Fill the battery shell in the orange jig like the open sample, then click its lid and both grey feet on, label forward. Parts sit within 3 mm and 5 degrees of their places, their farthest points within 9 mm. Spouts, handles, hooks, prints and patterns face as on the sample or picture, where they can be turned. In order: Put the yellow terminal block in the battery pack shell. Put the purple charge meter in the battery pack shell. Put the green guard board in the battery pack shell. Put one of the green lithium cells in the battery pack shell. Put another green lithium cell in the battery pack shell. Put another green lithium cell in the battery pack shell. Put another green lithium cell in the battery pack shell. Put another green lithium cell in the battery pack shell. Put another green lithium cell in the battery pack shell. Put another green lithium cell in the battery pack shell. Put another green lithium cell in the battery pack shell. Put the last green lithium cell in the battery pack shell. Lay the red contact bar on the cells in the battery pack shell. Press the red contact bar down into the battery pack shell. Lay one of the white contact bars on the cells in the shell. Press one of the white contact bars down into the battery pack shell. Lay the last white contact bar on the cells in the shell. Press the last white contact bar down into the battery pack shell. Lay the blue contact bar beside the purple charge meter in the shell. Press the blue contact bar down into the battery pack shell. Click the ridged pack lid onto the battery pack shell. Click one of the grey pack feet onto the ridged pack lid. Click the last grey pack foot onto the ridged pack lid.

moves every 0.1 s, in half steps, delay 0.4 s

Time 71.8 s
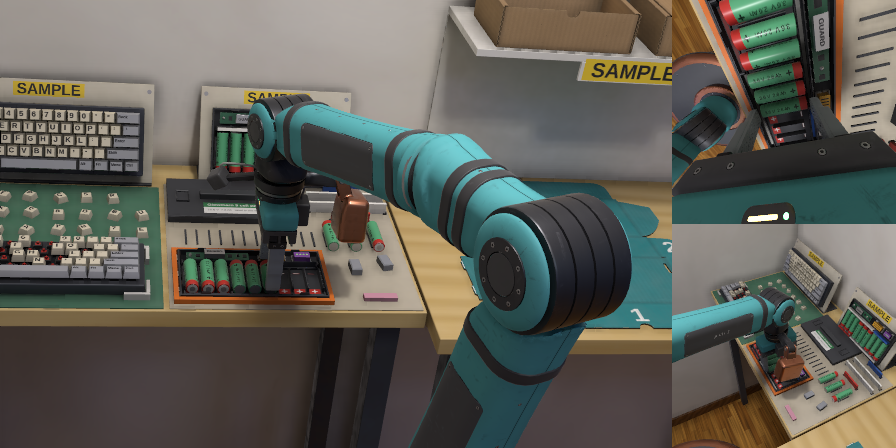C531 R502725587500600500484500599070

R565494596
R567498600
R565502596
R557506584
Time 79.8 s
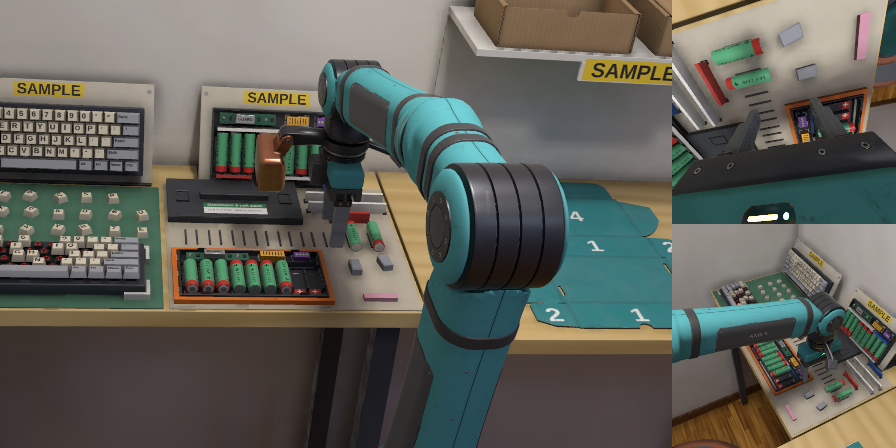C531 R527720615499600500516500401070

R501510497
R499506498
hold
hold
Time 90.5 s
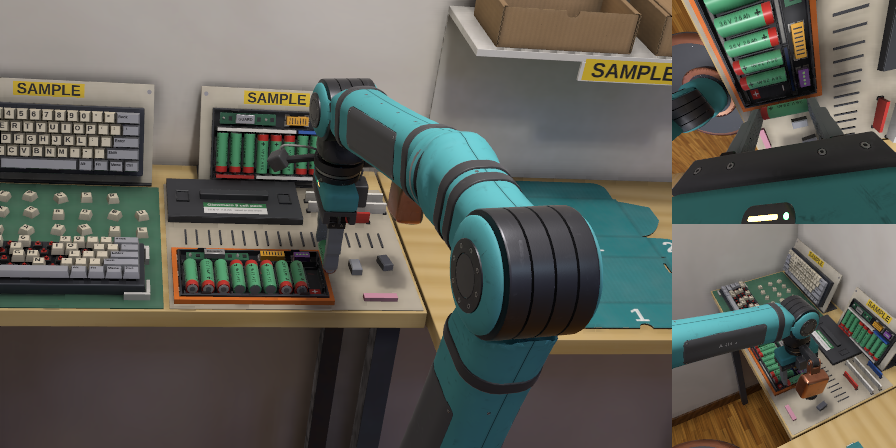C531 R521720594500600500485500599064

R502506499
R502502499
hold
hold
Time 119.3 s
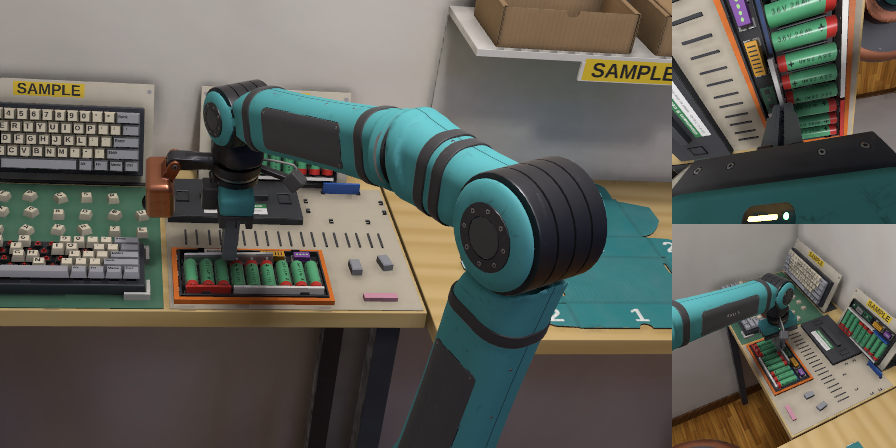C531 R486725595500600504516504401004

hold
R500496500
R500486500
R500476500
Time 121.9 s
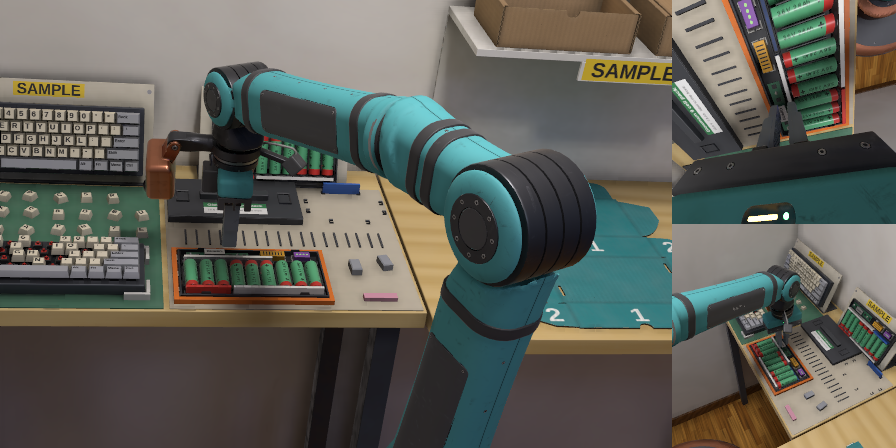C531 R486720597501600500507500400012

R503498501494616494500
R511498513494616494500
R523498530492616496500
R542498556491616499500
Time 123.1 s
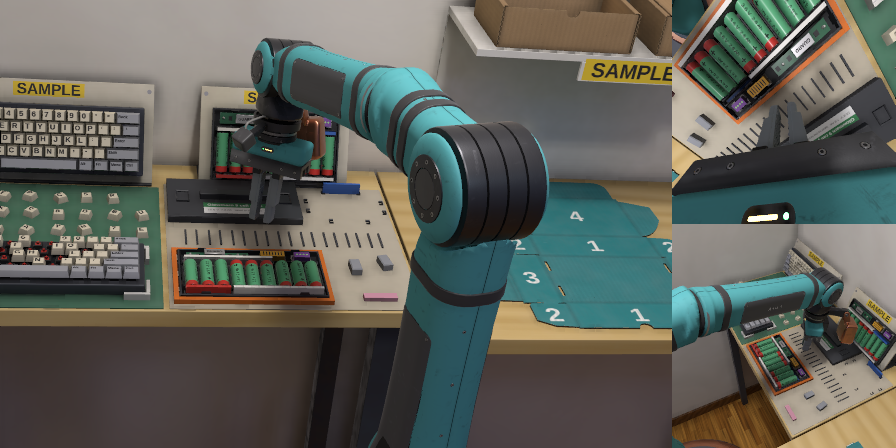C531 R498718615493599484408500540012

R574500602499562504500
R571502599501534502500
R566506592
R554510575
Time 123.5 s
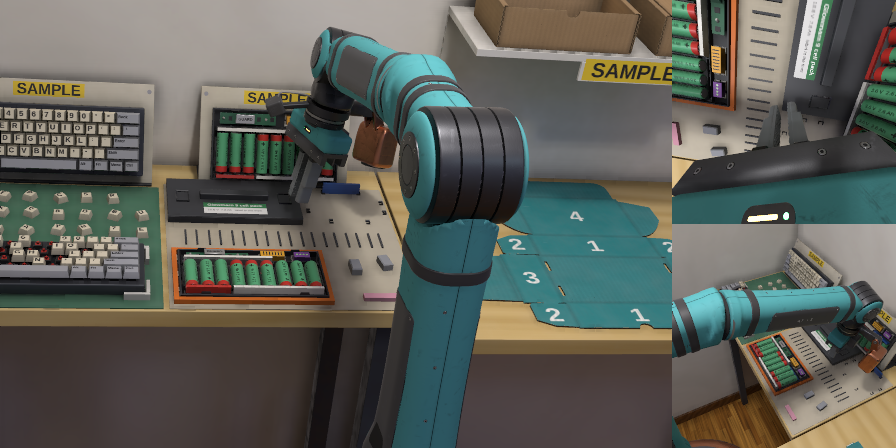C531 R512718633480597490456500590012

R540512552
R521514527
R508514510
R500510500
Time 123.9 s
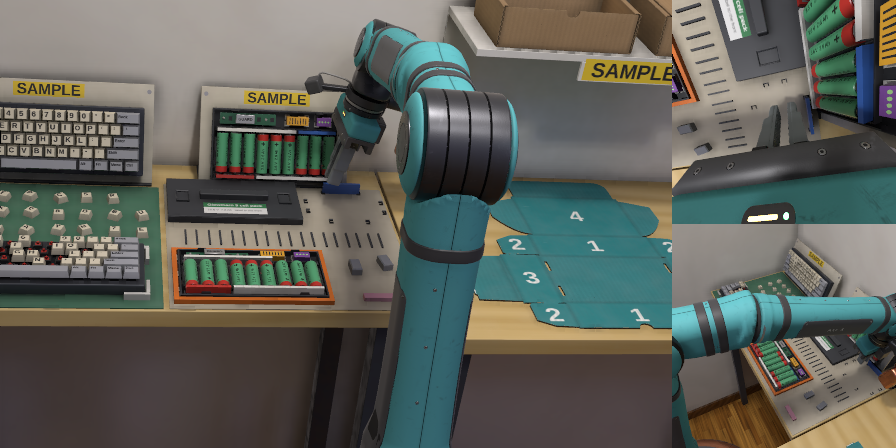C531 R525719652476597495483500599012

R499506498
hold
R499500498
hold
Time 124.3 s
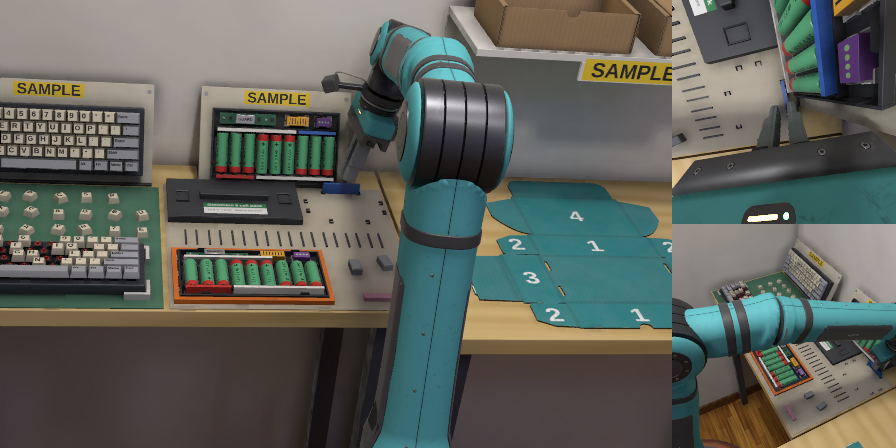C531 R530722659476597496483500598012

hold
hold
hold
hold
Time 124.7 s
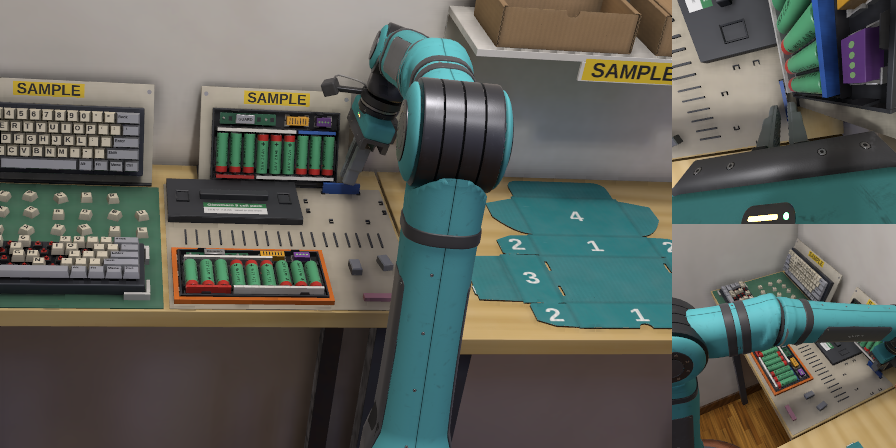C531 R530723659476597496483500598012

R499496496
hold
hold
R500504500500502500500
R501510502500504500500
R501516502
R500514500
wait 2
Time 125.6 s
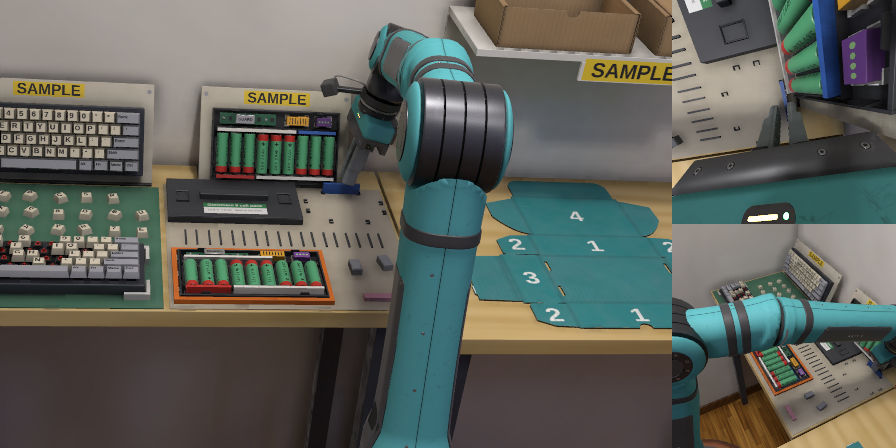C531 R530723659476597496483500599012

hold
R499498498500500500488
hold
hold
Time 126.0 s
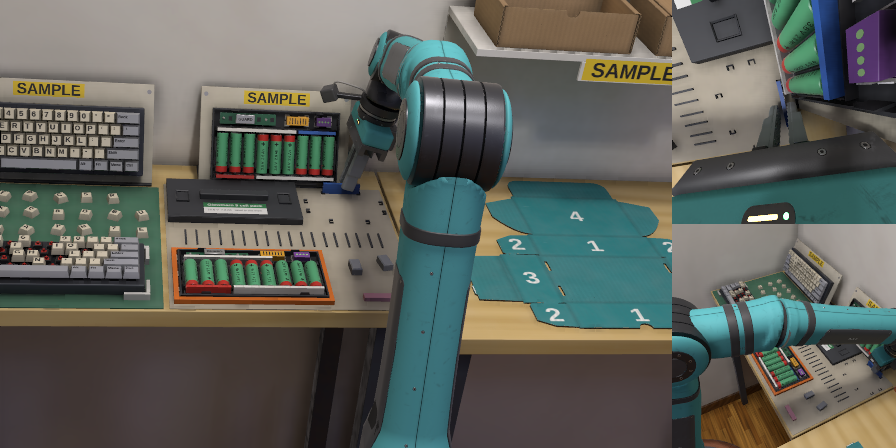C531 R530726659476597496484500599012

hold
R499496498
R499490498
R499480498
R500468494
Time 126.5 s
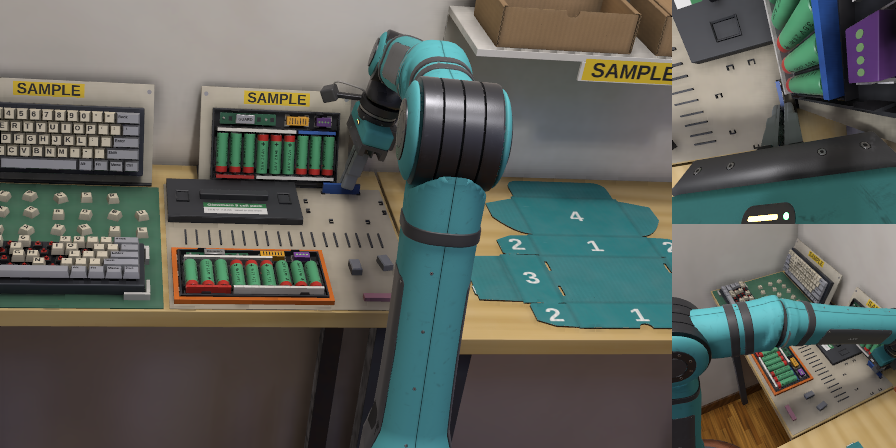C531 R530726659476597496484500599004

R501462491
R499460492
R499462492
R494470481
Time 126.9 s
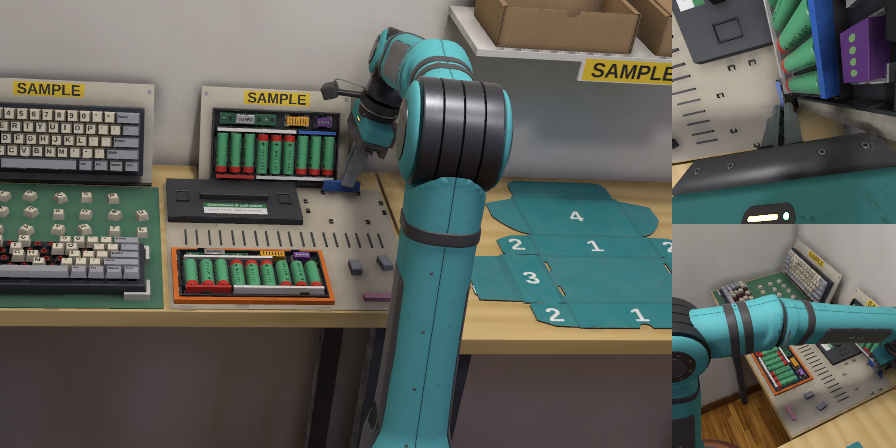C531 R530724660476597496484500599004

R487478462
R476486432
R467488408502498499500
R461492389502484499500
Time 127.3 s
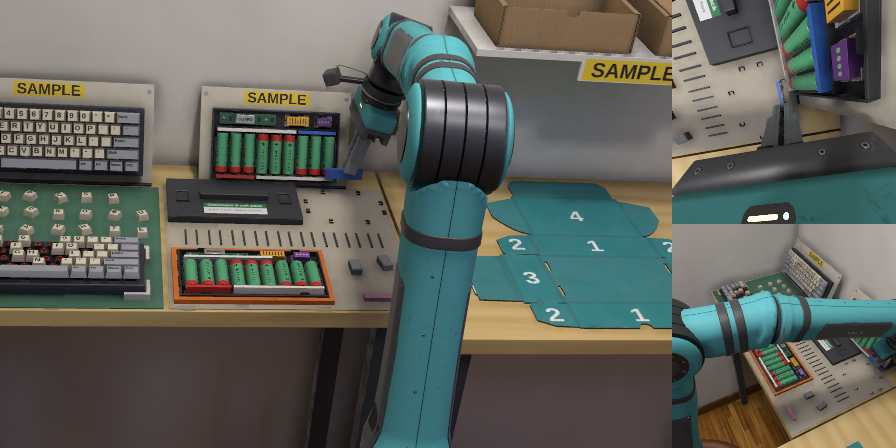C531 R530718658476597496484500599004

R459494381500466500500
R458496379498436501500
R457498377498414501500
R457498377500394500500
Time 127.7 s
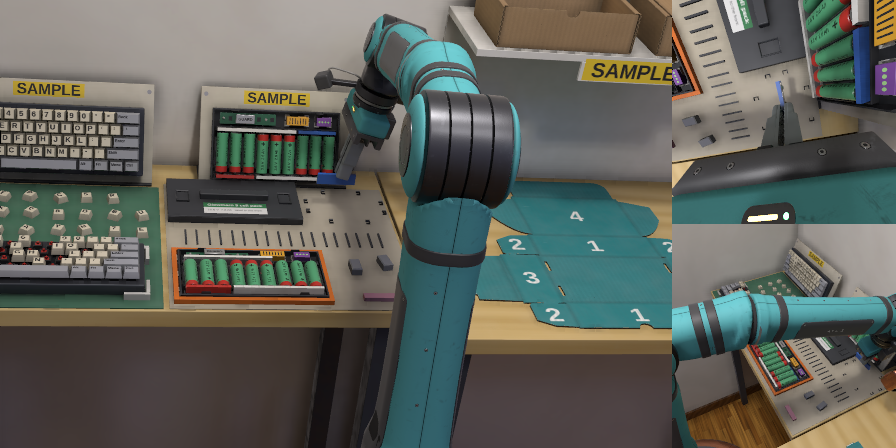C531 R526716646476597496484500599004

R459498377499388498500
R461496380499384498500
R464496390498384501500
R471498411498382501500
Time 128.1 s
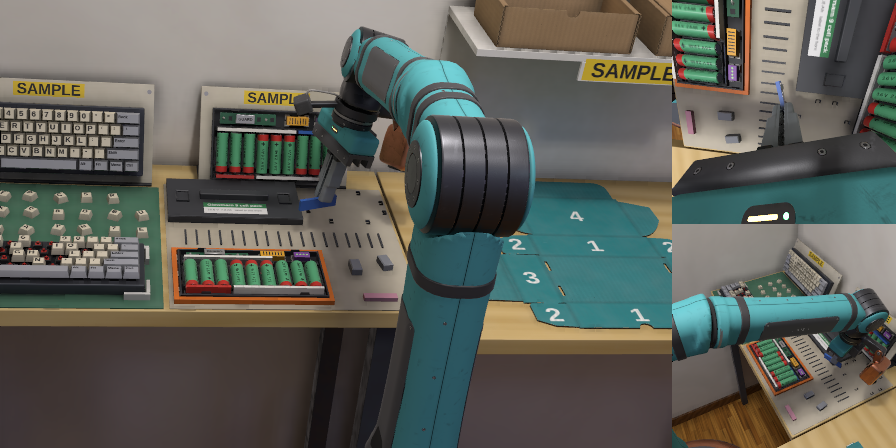C531 R519715625480597487446500584004

R479498435498384501500
R488498464500384500500
R495498485500384500500
R501498496500384500500
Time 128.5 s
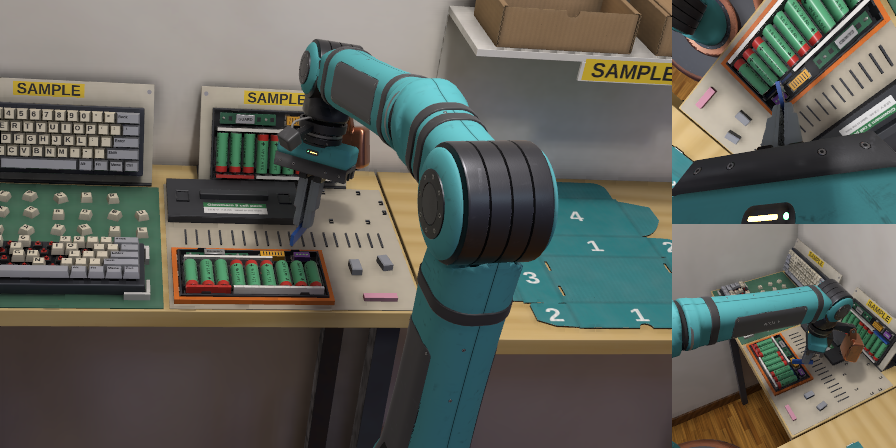C531 R512715604494597477404500527004

R501498497500384500500
R501498497500384500500
R499500498500386500500
R500504500500388500500
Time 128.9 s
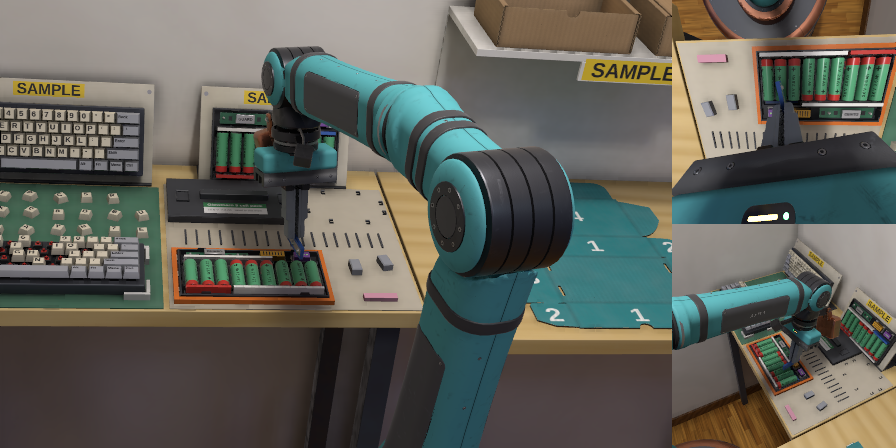C531 R509715598513597480415500448004

R502510499500396500500
R501516497500416500500
R501524497500438500500
R500524500500466500500
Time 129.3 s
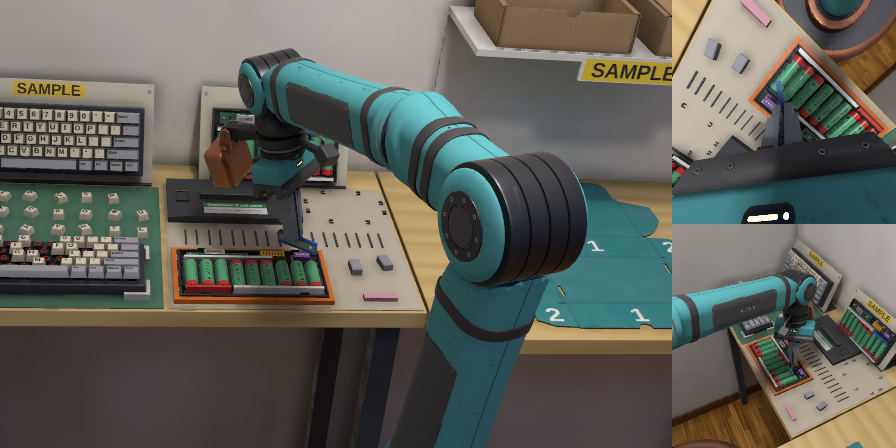C531 R509716598522597491462500407004

R500520500500484500500
R500512500
R499506498
R501502497
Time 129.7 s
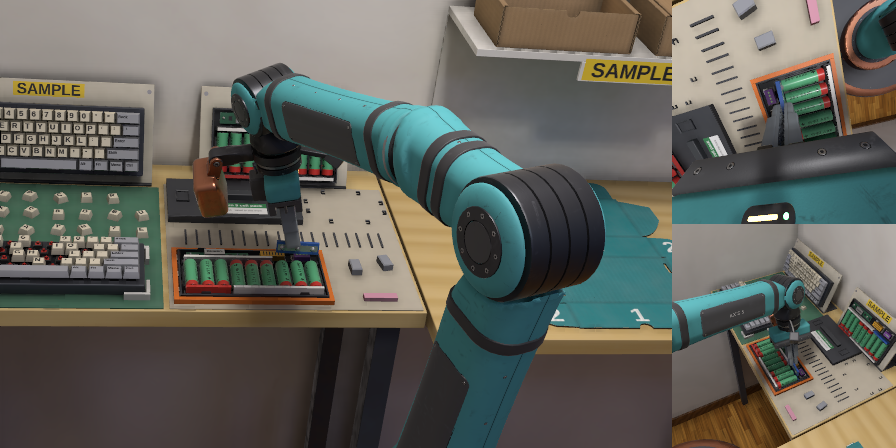C531 R509719598524597503512500401004

hold
hold
hold
hold
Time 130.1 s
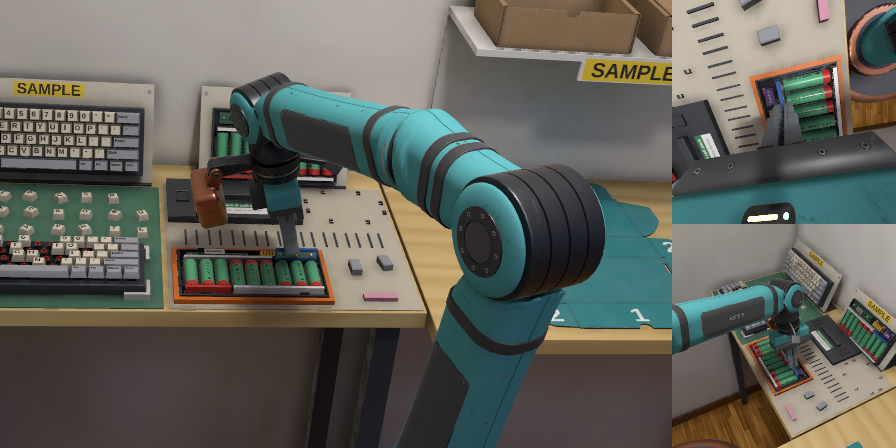C531 R509722598524597504516500401004

hold
R502498499
R502500499
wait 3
R502500499
R502504499
R502506499
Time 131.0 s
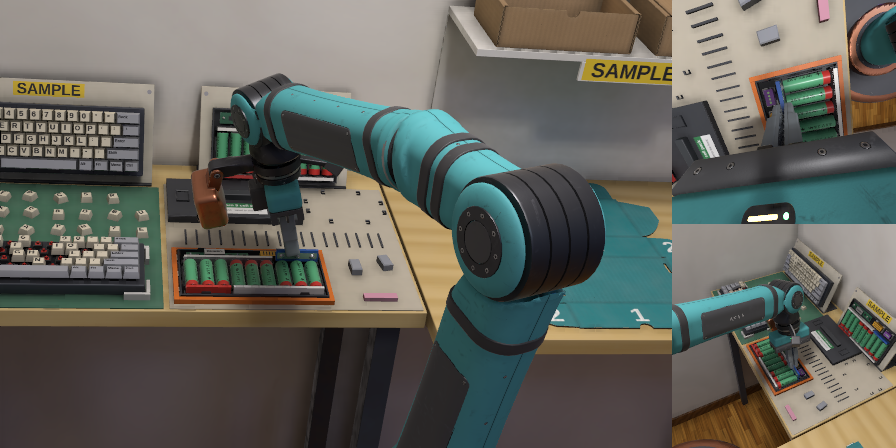C531 R510722598524597504515500401004

R502506499
R501506497
R501504497
hold
R502502499
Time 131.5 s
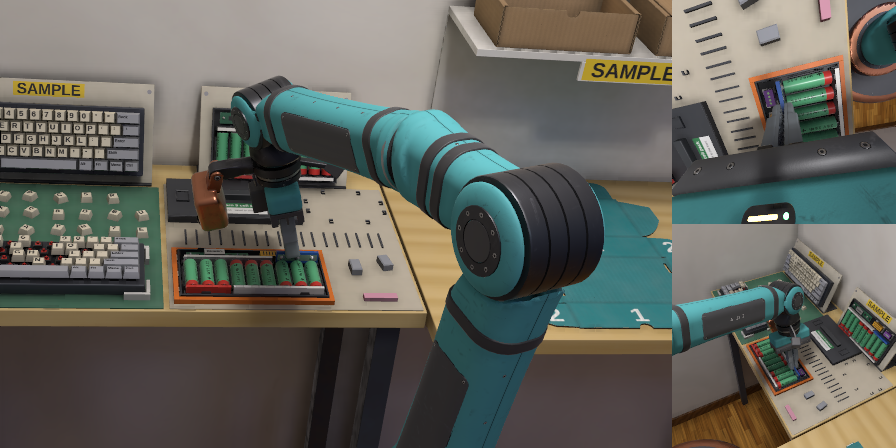C531 R510723598524597504515500401004

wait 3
R504502499
hold
hold
R504502499500500500510
R504502499500500500508
hold
hold
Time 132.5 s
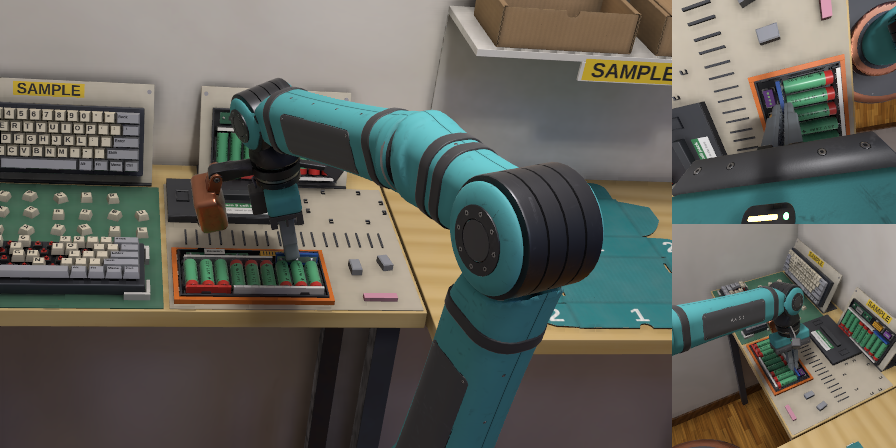C531 R510724598524597504515500401004

R499490498
R499478498
R503474503499500515500
R506486513494500538500
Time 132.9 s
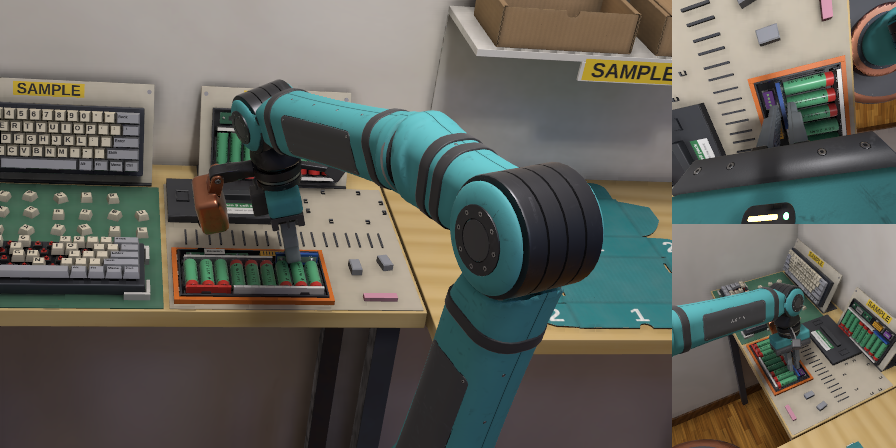C531 R510724598524597504515500401012

R508500518493500549500
R505510515495500535500
R503516508
R500522500
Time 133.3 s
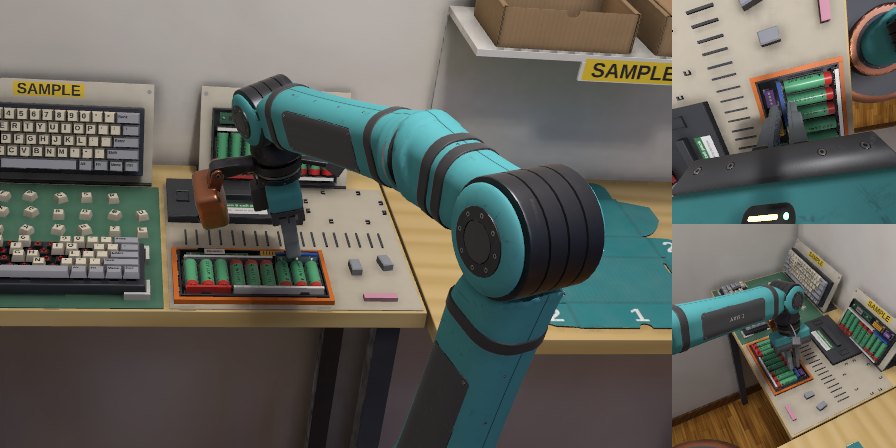C531 R510722598522597503515500401012

R501524497
R501528497
R501524497
R502526499
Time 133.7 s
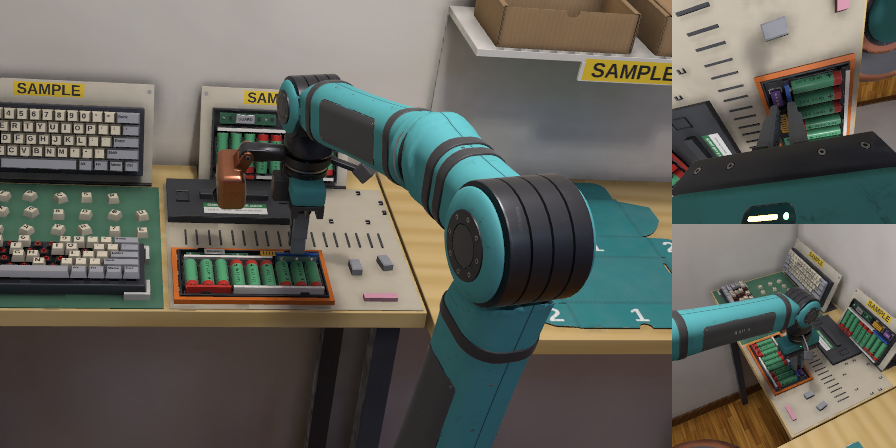C531 R511723601500600500516500401012

hold
hold
R501506497
R500488500
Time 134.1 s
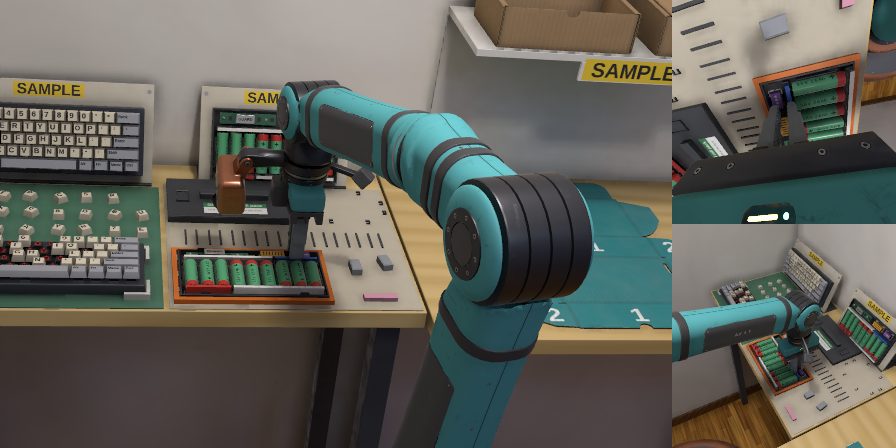C531 R511725601500600500516500401011

R493476511
R483468527
R468470549
R454478570
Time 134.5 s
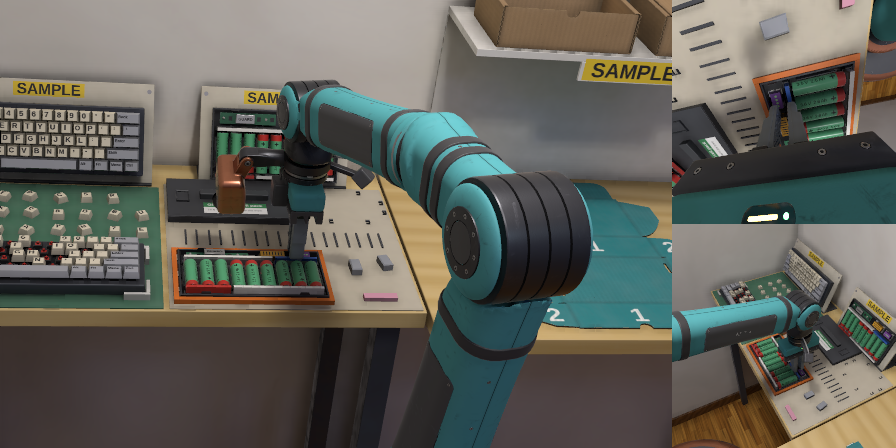C531 R511725601500600499516499401011

R443486584
R440492592
R440496592
R440498593
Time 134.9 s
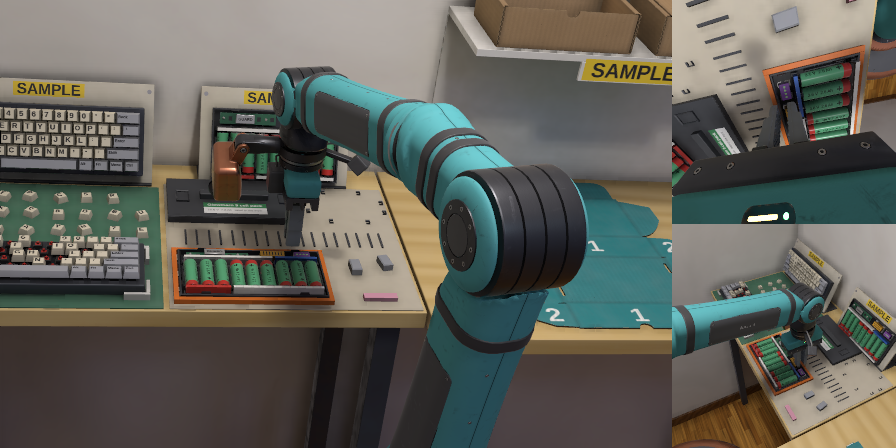C531 R508721605500600500515500401012

R441500589
R443500584
R455502568
R468502549
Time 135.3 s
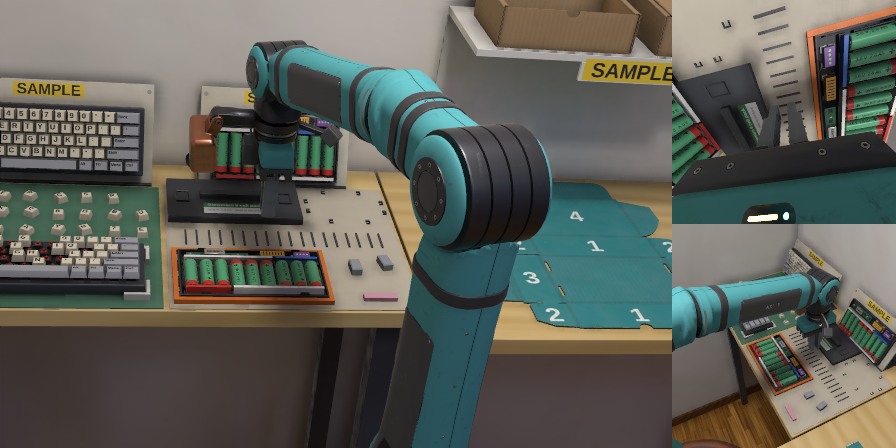C531 R497719622501600500515499401012

R483508525
R494510508
R500512500
R502508499
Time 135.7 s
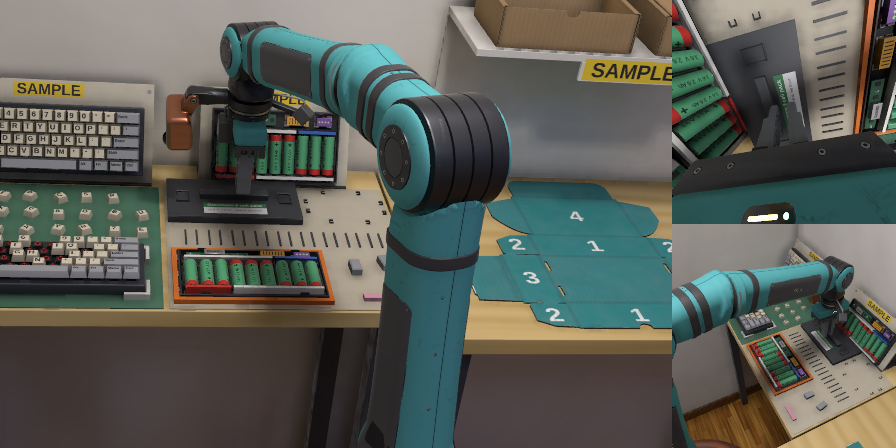C531 R486720638501600499515499401012

hold
hold
hold
R500500500500500500516
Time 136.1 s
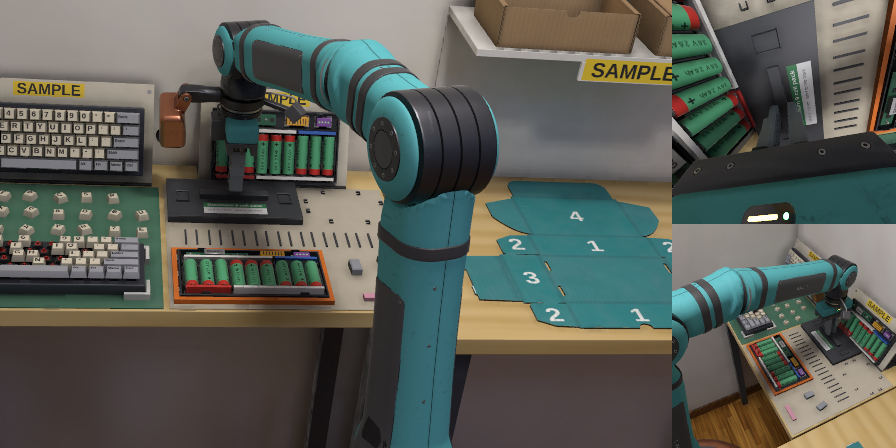C531 R485722640500600500515500401012

R501502502
R501508502
R501514502
R502516499
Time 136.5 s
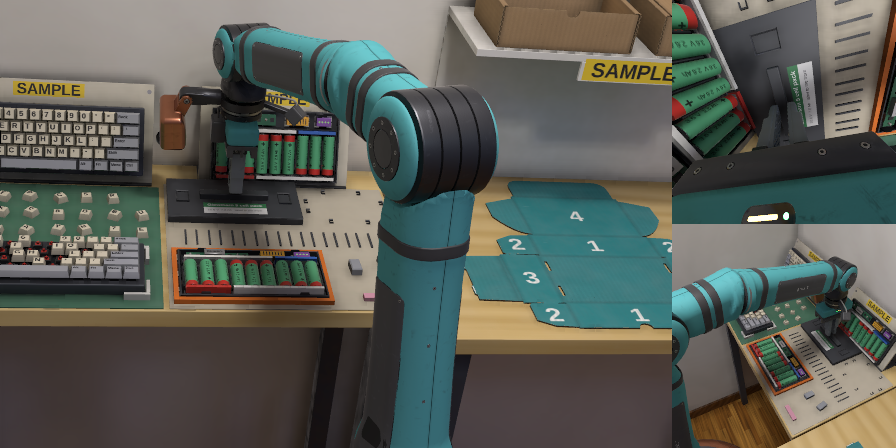C531 R485722641500600500515500401012

R501514497
R501508497
hold
hold
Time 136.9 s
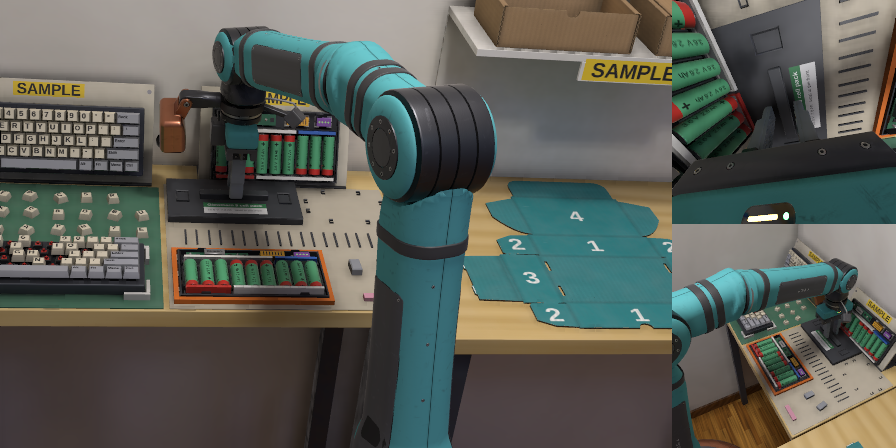C531 R485725641500600500515500401028

hold
R499498498501500502472
hold
hold
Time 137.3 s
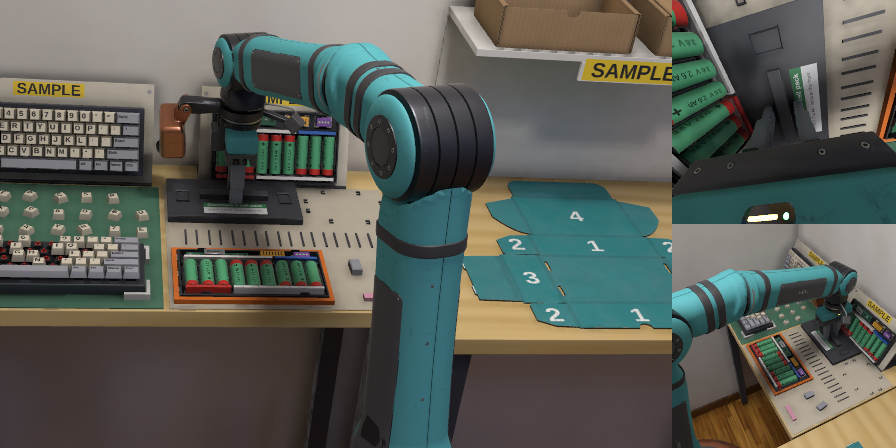C531 R485726641500600500515500401028

hold
R501496497
R503496495
R503494489
R503490482
R504486473
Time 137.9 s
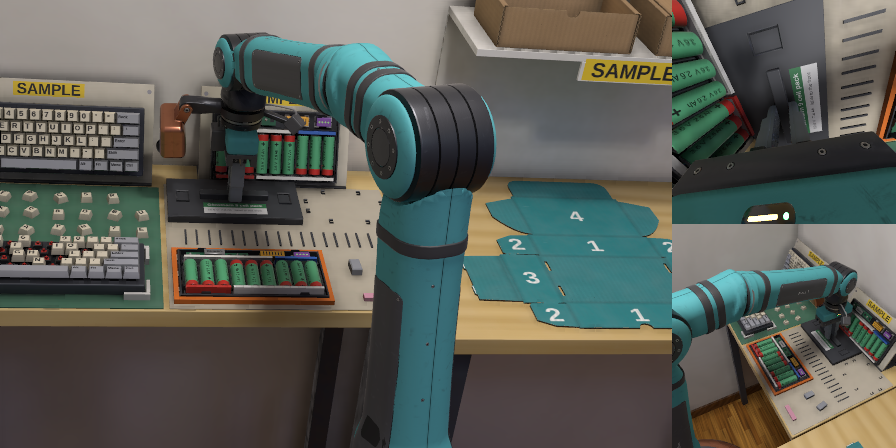C531 R485726641500600500516500401015

R506476466
R506466466
R506466468
R508466460
R515470436
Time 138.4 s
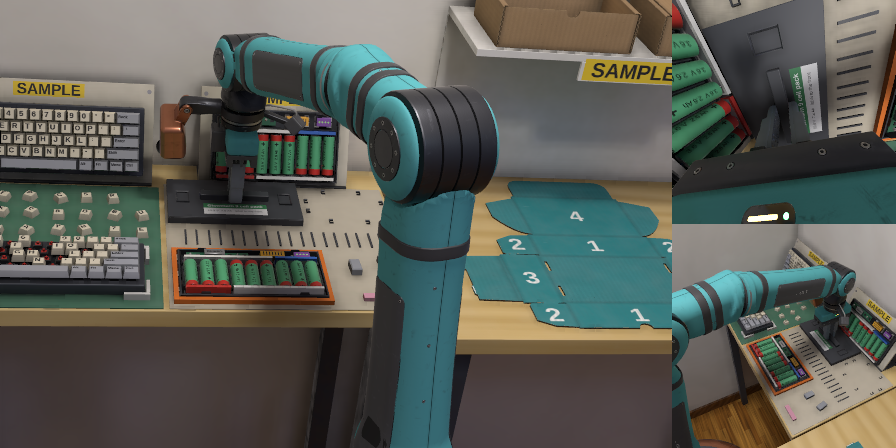C531 R485725639500600500515500401015

R518474414
R523484398
R523490391
R524496389
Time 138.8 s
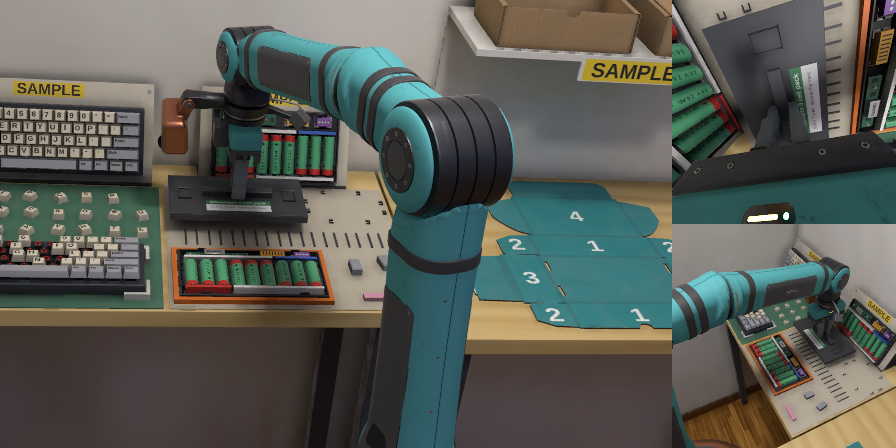C531 R487720632500600500515500401015

R524498389
R523498391
R523500398
R519502416
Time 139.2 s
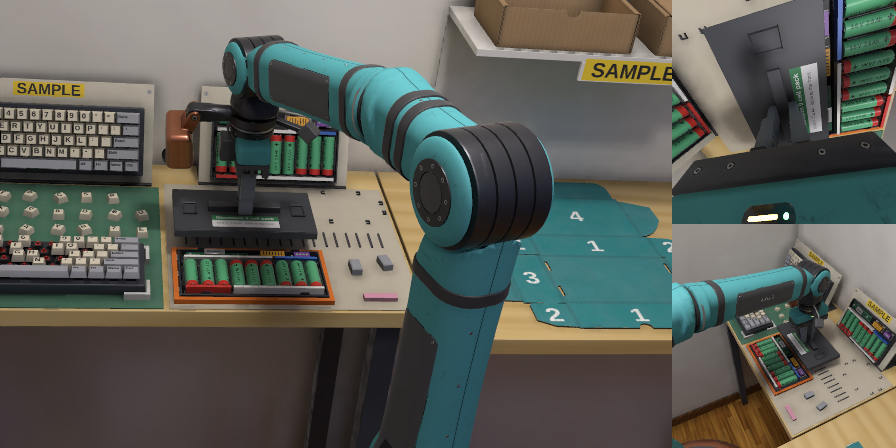C531 R491717614500600500515500401015

R513504439
R508508468
R504512486
R501510496
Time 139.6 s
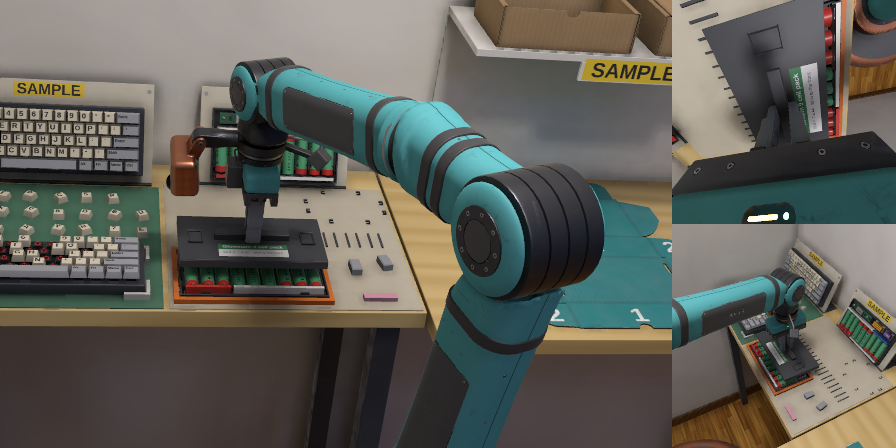C531 R495717595500600500516500401015

R499508498
hold
hold
hold
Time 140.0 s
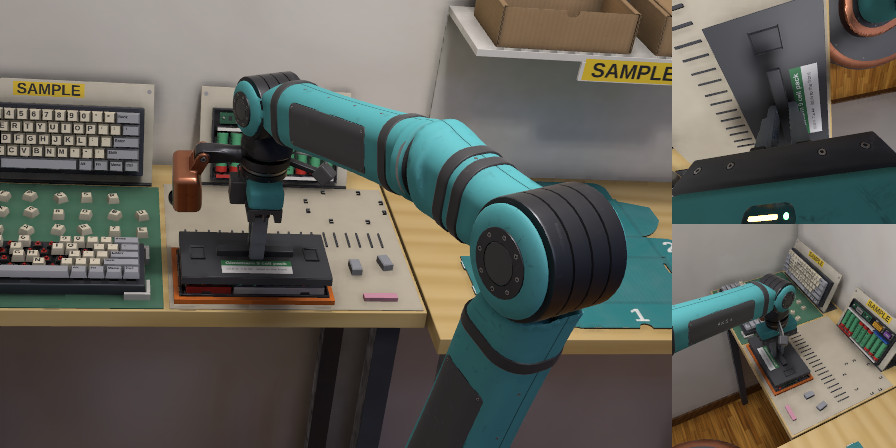C531 R496719589500600500515500401015

R502502499
R502508499
R502512499
R500514500
R500514500
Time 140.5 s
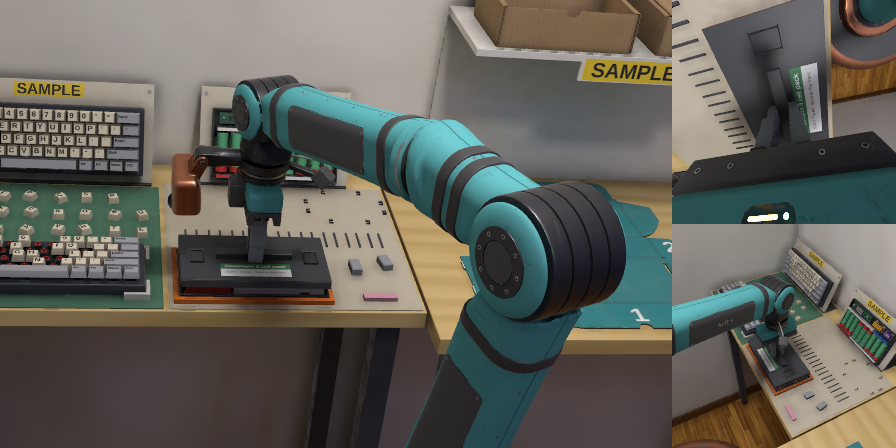C531 R496720589500600500515500401015

R499516498
R501520497
R501528497
R501530497
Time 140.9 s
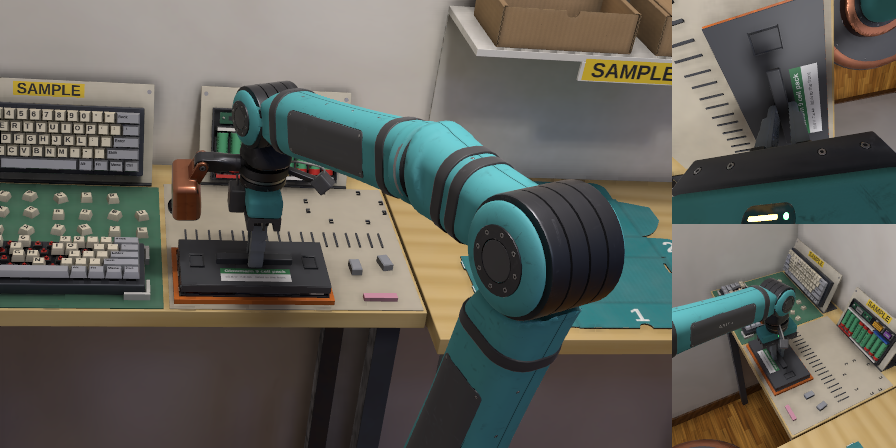C531 R496723590500600500515500401015

hold
hold
R501516497
R501504497
